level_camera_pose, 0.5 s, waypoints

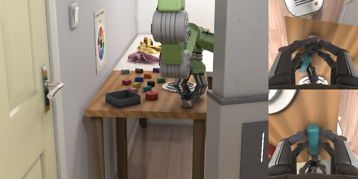R 251 571 1888, -7 98 -19, 94 0 -34, 20, tips 18 -17 146, 18 19 146, -18 19 146, -18 -18 145. L 212 538 1778, 0 100 0, -100 0 3, 28, tips 18 22 146, 18 -22 146, -18 -22 147, -18 21 146. Base. Camera 591, 0 28 96, 100 2 0
R563643722493598481594500466020t500500500i500500500m500500500r500500500 L553635695500600500400500503028t500500500i500500500m500500500r500500500 B500500500

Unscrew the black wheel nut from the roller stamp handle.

R563643722493598480594500465006t500534480i500454470m500454468r500545468 L553635694500600500460500592028t500501500i500499500m500499500r500501500
